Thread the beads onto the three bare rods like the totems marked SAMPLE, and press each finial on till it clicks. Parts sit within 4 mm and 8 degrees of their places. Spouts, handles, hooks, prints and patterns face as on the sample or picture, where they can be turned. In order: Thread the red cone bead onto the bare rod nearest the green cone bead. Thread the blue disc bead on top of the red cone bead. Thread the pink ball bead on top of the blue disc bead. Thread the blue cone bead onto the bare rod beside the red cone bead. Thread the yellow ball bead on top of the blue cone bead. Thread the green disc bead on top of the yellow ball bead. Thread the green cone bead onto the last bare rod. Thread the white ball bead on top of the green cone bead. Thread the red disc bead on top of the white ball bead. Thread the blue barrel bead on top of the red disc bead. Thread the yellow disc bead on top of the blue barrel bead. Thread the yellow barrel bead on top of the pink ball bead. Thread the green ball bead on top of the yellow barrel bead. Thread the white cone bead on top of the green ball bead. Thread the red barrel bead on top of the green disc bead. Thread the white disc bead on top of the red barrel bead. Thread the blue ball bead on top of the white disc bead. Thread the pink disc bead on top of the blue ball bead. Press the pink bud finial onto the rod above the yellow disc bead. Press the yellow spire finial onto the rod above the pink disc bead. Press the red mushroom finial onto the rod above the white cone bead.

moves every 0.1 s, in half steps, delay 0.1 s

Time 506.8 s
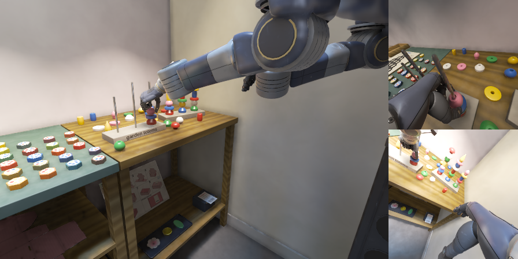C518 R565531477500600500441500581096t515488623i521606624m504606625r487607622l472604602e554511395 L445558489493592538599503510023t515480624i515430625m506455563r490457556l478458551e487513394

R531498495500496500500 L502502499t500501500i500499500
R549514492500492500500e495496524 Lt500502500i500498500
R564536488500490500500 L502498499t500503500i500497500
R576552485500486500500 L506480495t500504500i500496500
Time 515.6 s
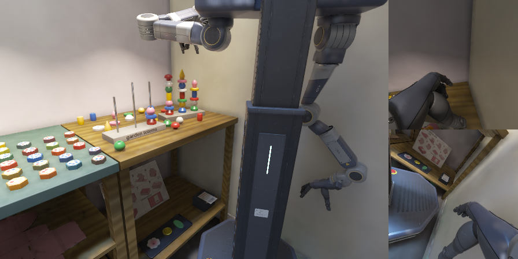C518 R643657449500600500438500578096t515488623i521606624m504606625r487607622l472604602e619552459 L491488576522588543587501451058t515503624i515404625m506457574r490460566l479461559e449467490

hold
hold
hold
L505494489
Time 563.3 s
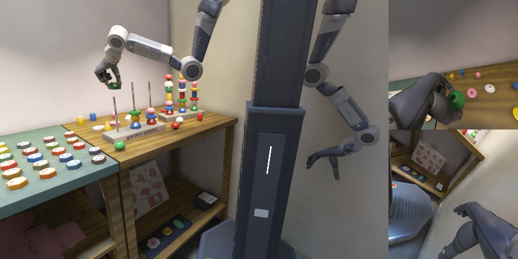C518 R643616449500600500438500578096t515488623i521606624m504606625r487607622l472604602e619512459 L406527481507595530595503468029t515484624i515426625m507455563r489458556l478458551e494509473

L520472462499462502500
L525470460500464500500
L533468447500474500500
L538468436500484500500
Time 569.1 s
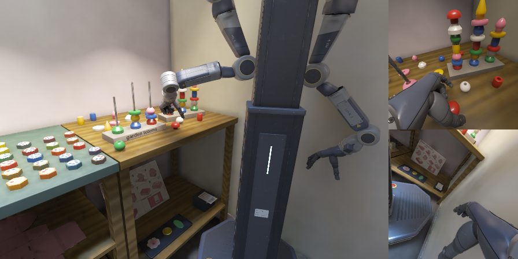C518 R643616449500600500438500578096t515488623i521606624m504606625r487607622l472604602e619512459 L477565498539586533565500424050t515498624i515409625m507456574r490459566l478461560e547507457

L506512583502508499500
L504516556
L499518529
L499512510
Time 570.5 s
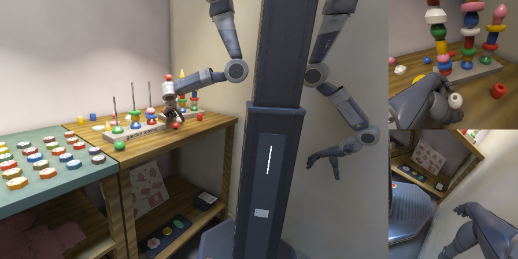C518 R643616449500600500438500578096t515488623i521606624m504606625r487607622l472604602e619512459 L478576514543585532560500420032t515486624i515422625m507456574r490459566l478461560e540510457

L500506500t500491500
Lt500499500i499500500
Lt500496499i500505499m500500499r500500499l501499499
Lt500490498i501512497m500500497r500500497l501500497
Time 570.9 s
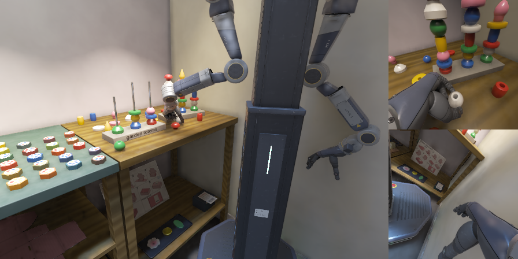C518 R643616449500600500438500578096t515488623i521606624m504606625r487607622l472604602e619512459 L478577514543585532560500420024t516481625i515427626m507456574r490459566l478461560e539510457

Lt500486497i502517496
L501498498i502515496m500500497r500500497l501500497
L501482498t500483496i502518496m500500497r500500497l501499497
L500460500m500500497
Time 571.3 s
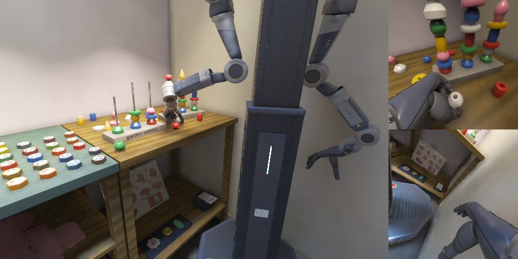C518 R643616449500600500438500578096t515488623i521606624m504606625r487607622l472604602e619512459 L478577514543585531560500420022t515480624i515429625m507456570r490460562l479461556e539510457

L497432503499500502500m500500497r500500497l500500498
L492410506t502483497m500500497r500499497l500500498
L489396507500498500500
L488392505501494498500m500500497r500499497l500499498e502500507
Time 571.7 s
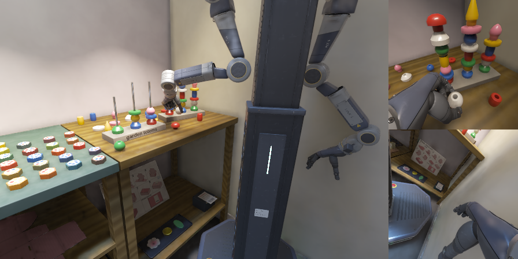C518 R643616449500600500438500578096t515488623i521606624m504606625r487607622l472604602e619512459 L477560515541585531560500420022t515480624i514430625m507456566r490459559l479460553e542509455

L485392500501486498500
L481394492500478500500
L477402480500474500500t501482496m500499498r500499499l500499499
L471410470501472498500
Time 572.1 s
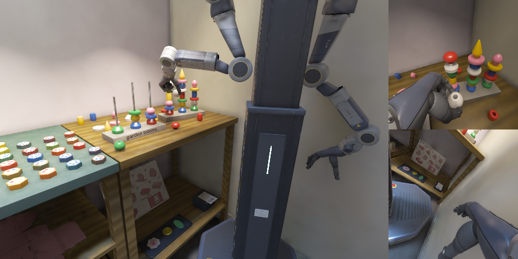C518 R643616449500600500438500578096t515488623i521606624m504606625r487607622l472604602e619512459 L473537515537585536570500428022t515480624i514430625m507456564r490459557l478460552e543508455

L465418458502470499500
L458428445502466501500
L453440435500464500500
L448448430500464500500
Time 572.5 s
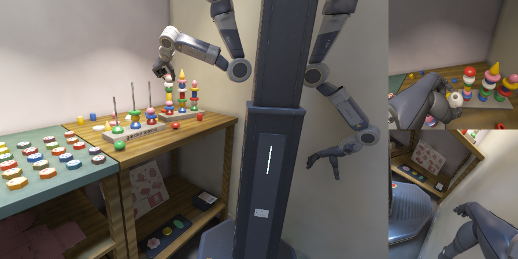C518 R643616449500600500438500578096t515488623i521606624m504606625r487607622l472604602e619512459 L465520505527585545585500448023t515480624i514430625m507455563r490458556l478459551e542509459

L446458425500464500500
L445466420500464500500
L445474420500464500500
L443480420500462500500
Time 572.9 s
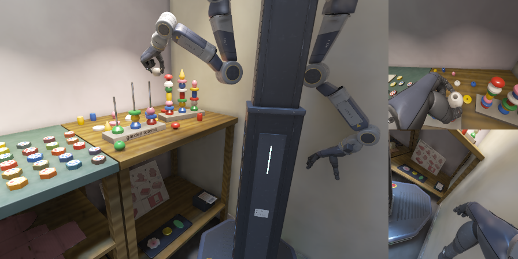C518 R643616449500600500438500578096t515488623i521606624m504606625r487607622l472604602e619512459 L452511489514585551596500473023t515480624i514430625m507455563r490458556l478459551e533512465

L441488419500462500500
L439496421500462500500
L435504419500462500500
L432512421500464500500
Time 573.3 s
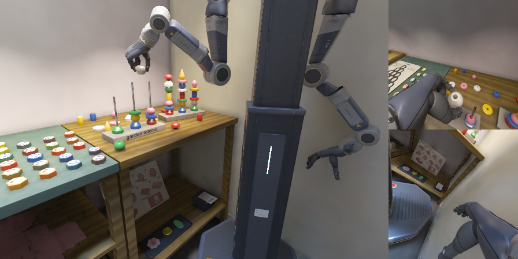C518 R643616449500600500438500578096t515488623i521606624m504606625r487607622l472604602e619512459 L438509472499585553600500502023t515480624i514430625m507455563r490458556l478459551e522513469

L433524425498466499500t500483496r500499499l500499500
L434536434498468501500
L441548453499472502500
L453556475499476502500
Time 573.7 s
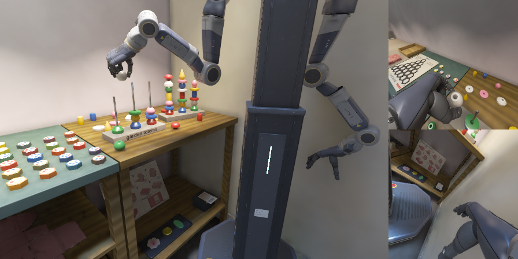C518 R643616449500600500438500578096t515488623i521606624m504606625r487607622l472604602e619512459 L423516456486585551596500526023t514480624i514430625m507455563r490457556l478458551e512513471

L469552491498484501500
L481542500498490499500
L491522503500494500500
hold
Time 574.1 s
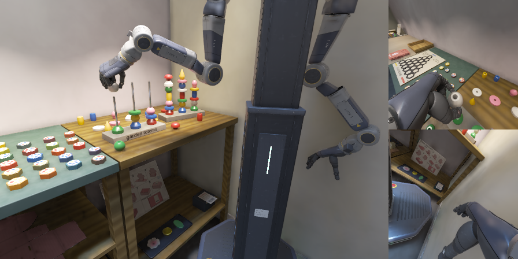C518 R643616449500600500438500578096t515488623i521606624m504606625r487607622l472604602e619512459 L416526454481585549593500537023t514480624i514430625m507455563r490457556l478458551e514513471

L502500501
hold
L500500500
L498506499499500502500
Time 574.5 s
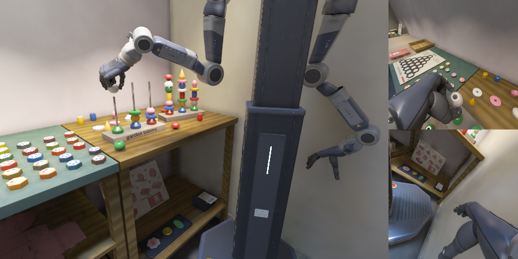C518 R643616449500600500438500578096t515488623i521606624m504606625r487607622l472604602e619512459 L416526455480585549593500537023t514480624i514430625m507455563r490457556l478458551e515513471

L498514501
L498520501501500502500
L499524502
L500532500
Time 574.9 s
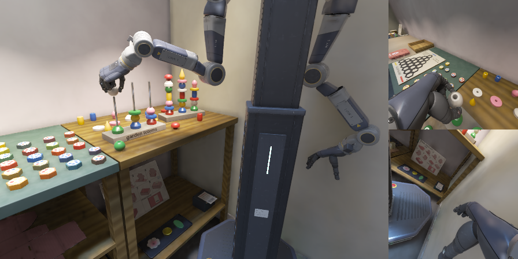C518 R643616449500600500438500578096t515488623i521606624m504606625r487607622l472604602e619512459 L415530455479584549593501537023t514480624i514430625m507455563r490457556l478458551e516513470

L501544498
L501566498
L501588498
L501596498
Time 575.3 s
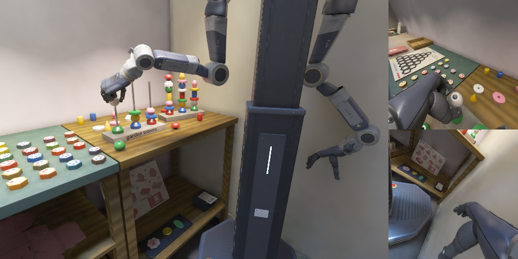C518 R643616449500600500438500578096t515488623i521606624m504606625r487607622l472604602e619512459 L415542455479584549593501537023t514480624i514430625m507455563r490457556l478458551e520513469

L501592498
L501572498
L501548498
L501522498
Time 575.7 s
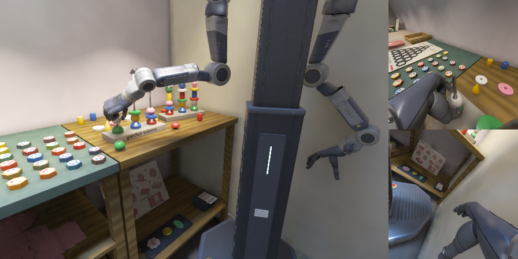C518 R643616449500600500438500578096t515488623i521606624m504606625r487607622l472604602e619512459 L415560455479584550593501537023t514480624i514430625m507455563r490457556l478458551e521513469

hold
hold
hold
hold
L500500500t501491498i502509498
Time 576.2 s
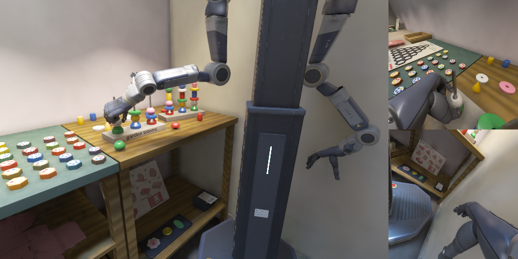C518 R643616449500600500438500578096t515488623i521606624m504606625r487607622l472604602e619512459 L415562455479584549593501537023t514480624i514430625m507455563r490457556l478458551e521513469

L500502500t500499500i500501500
Lt500501500i500498500
L503498497t500503500i500497500
L507484492t500504500i500496500
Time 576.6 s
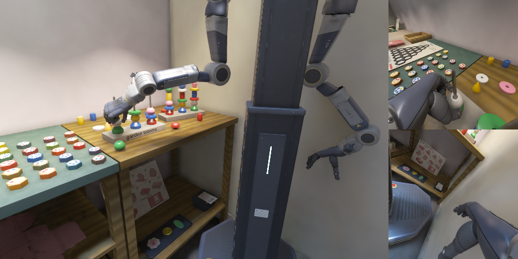C518 R643616449500600500438500578096t515488623i521606624m504606625r487607622l472604602e619512459 L415562455479584549593501537026t514482624i514428626m507455563r490457556l478458551e521513469

L513466485t500507500i500491500m500501503r500501502l500501501
L522444477t501514500i500484500m500501506r500503503l501502505
L528428471t501520500i500479500m499500507r500502506l500501503
L528420471500500500500t501515500m499500506r500501504l501502505
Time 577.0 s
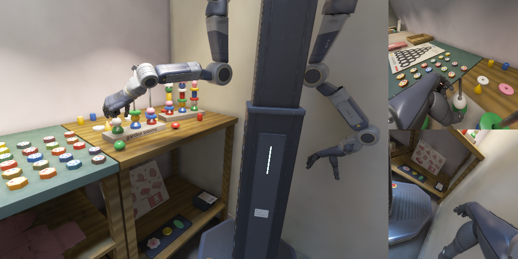C518 R643616449500600500438500578096t515488623i521606624m504606625r487607622l472604602e619512459 L419553451479584549593502538042t514492624i514415626m507456567r490459558l478459554e523513469

L524420476m500500506l501501504
L516424488500502500500t500501500r500500502
L508430500500506500500r500500502l500500502
L500432515500512500500m500500501r500500502l500500502
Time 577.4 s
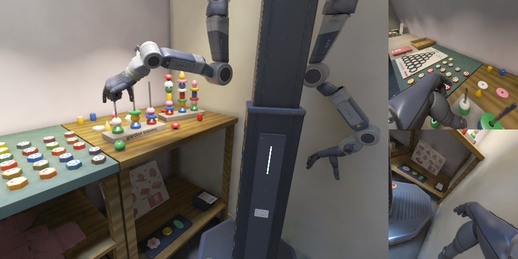C518 R643616449500600500438500578096t515488623i521606624m504606625r487607622l472604602e619512459 L423536447479585549593502537059t515504624i514403626m507456573r490459562l479461558e523513469

L492430527498518499500r500500502
L485428541499522498500r500500502
L483428555499526498500r500500502
L487430569498526499500
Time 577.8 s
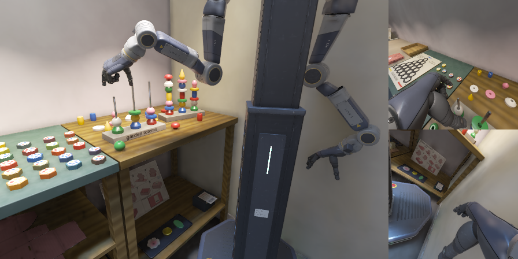C518 R643616449500600500438500578096t515488623i521606624m504606625r487607622l472604602e619512459 L422520455486585551597502524059t515504624i514403626m506456574r490459565l479461560e513513471

L492434575498524499500
L498444568498516499500
L501452557500506500500
L505460533
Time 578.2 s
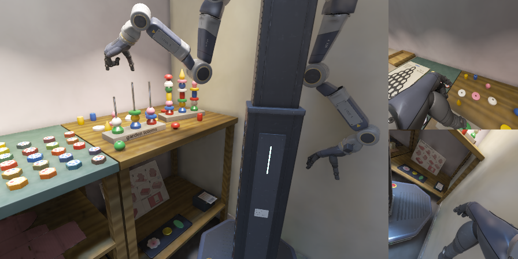C518 R643616449500600500438500578096t515488623i521606624m504606625r487607622l472604602e619512459 L420507470494586550600501509059t515503624i514403626m506456574r490459566l479461560e503511474

L507468512
L504482501
hold
hold
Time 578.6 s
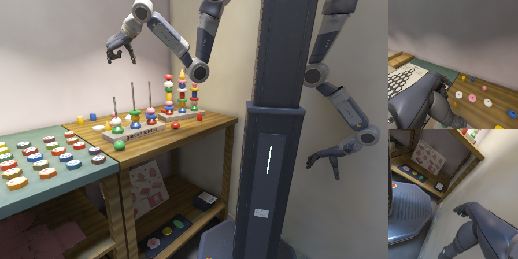C518 R643616449500600500438500578096t515488623i521606624m504606625r487607622l472604602e619512459 L421501473494586551600502509059t515504624i514403626m506456574r490459566l479461560e500510475

hold
hold
L499498504502502501500
L495492517501508502500e495500494
L488486534503514505500e491498495
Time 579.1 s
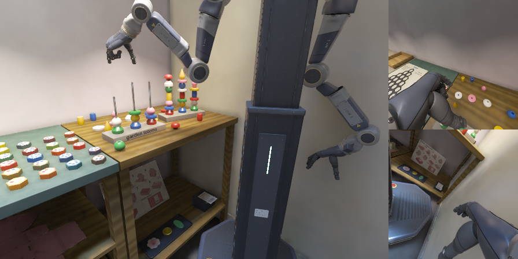C518 R643616449500600500438500578096t515488623i521606624m504606625r487607622l472604602e619512459 L421501474494586551600502508059t515503624i514403626m506456574r490459566l479461560e500510475

L482480553504522507500e483494501
L480474573507530511500e478492504
L478466592509536513500e472492504
L482458605508542515500e465488506
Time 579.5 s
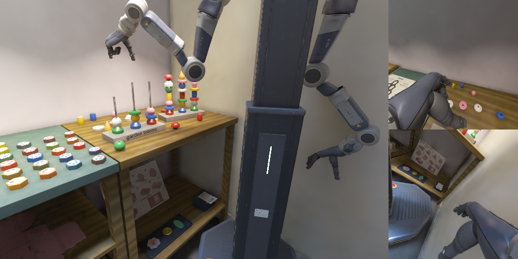C518 R643616449500600500438500578096t515488623i521606624m504606625r487607622l472604602e619512458 L417496488499583555599508489059t515503624i514403626m506456574r490459566l479461560e496509475

L488452620507548517500e460484507
L500446632509552519500e458480506
L512444638509556519500e454478507
L526444642507560517500e450472508
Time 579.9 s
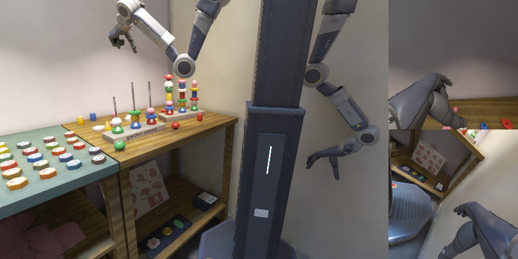C518 R643616449500600500438500578096t515488623i521606624m504606625r487607622l472604602e619512459 L416486515510581558586522455059t515503624i514403626m506456574r490459566l479461560e488506476

L538446641505562516500e447468509
L553452635504562516500e447464509
L563460628502562515500e448460507
L571468616500560513500e448454507
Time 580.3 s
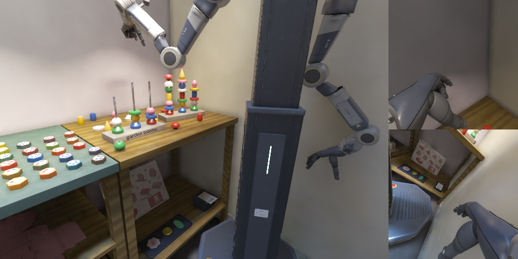C518 R643616449500600500438500578096t515488623i521606624m504606625r487607622l472604602e619512459 L426475546527582551553532421059t515503624i514403626m506456574r490459566l479461560e476498478

L575480602497556510500e447450509
L574490587493552508500e449446510
L568500573490548505500e451442508
L559508560489542503500e453438509
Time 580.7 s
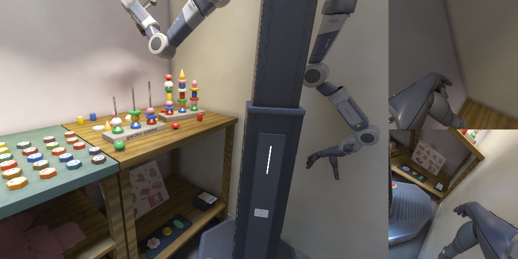C518 R643616449500600500438500578096t515488623i521606624m504606625r487607622l472604602e619512458 L442472567539586533514530406059t515503624i514403626m506456574r490459566l479461560e464487480

L547516544487534502500e458438506
L534520531485528502500e463438505
L520522523485522502500e467436507
L506522514487516502500e471436506
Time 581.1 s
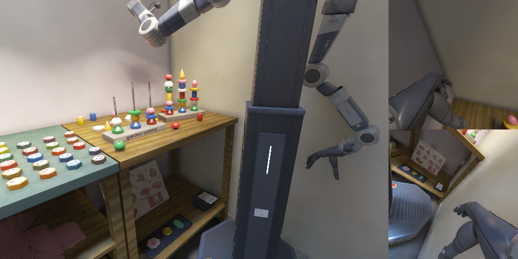C518 R643616449500600500438500578096t515488623i521606624m504606625r487607622l472604602e619512459 L451477576543589512489519402059t515503624i514403626m506456574r490459566l479461560e455473482

L496520507487510502500e476438503
R501500498 L485516502486504504500e480442504
L477512499488502505500e486448504
L474508496491500503500e489450503
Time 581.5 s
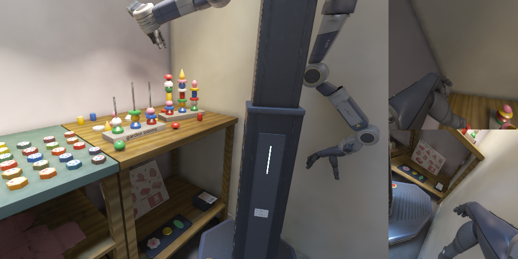C518 R643616449500600500438500578096t515488623i521606624m504606625r487607622l472604602e619512459 L449481577541591500482508402059t515503624i514403626m506456574r490459566l479461560e449460483

L472506496493498504500e491454501
L473502494494496506500e494462500
L477498493494496505500e498472501
L481496492497496503500e496474501
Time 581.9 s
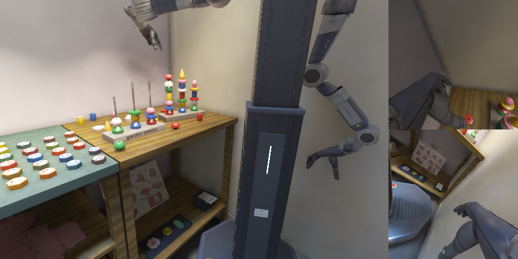C518 R643616449500600500438500578096t515488623i521606624m504606625r487607622l472604602e619512459 L442483577538592495484501401059t515503624i514403626m506456574r490459566l479461560e447450484

L487498494e498484499
L493498496499498502500
hold
hold
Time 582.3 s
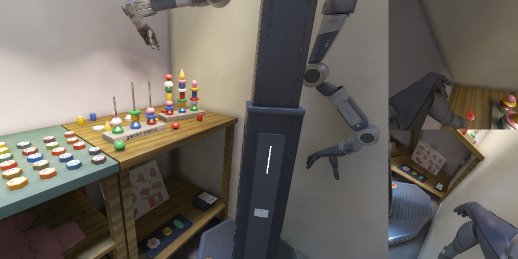C518 R643616449500600500438500578096t515488623i521606624m504606625r487607622l472604602e619512459 L439483576537593494486500401059t515503624i514403626m506456574r490459566l479461560e447446484

hold
hold
L501496496
L504496495
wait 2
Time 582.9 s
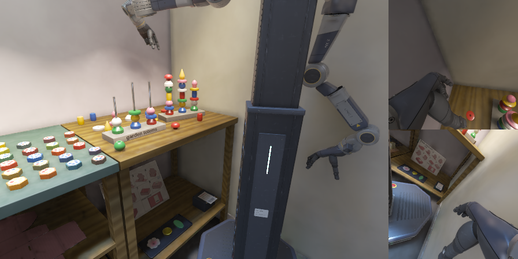C518 R643616449500600500438500578096t515488623i521606624m504606625r487607622l472604602e619512459 L440482576537593494486500401059t515503624i514403626m506456574r490459566l479461560e446446484

hold
L504510495
L506526494
L506544494
L507554498500498500500
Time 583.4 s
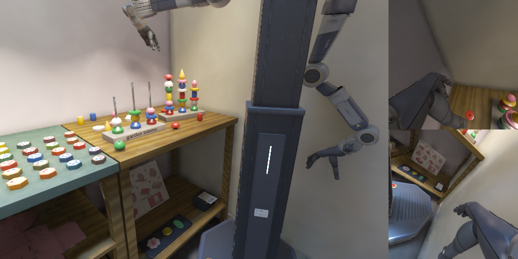C518 R643616449500600500438500578096t515488623i521606624m504606625r487607622l472604602e619512459 L440485575537593494486500401059t515503624i514403626m506456574r490459566l479461560e446448483

L510558501500496500500e504528495
L514556502502496501500e502524492
L516556495502496501500
L521554487500496500500
